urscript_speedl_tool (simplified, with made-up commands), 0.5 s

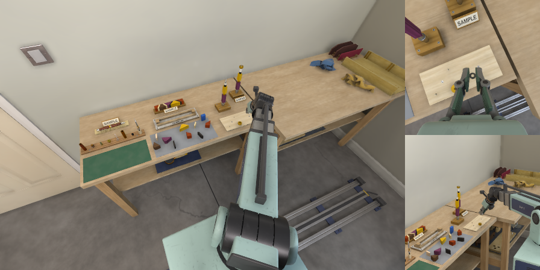R 271 757 752, -2 83 56, 100 0 4, 13. Camera 838, 0 80 61, 100 0 0

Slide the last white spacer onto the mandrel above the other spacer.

speedl(in_tool([0.171, -0.106, -0.093, 0.09, 0.01, -0.15]), a=5)
rq_move(234)
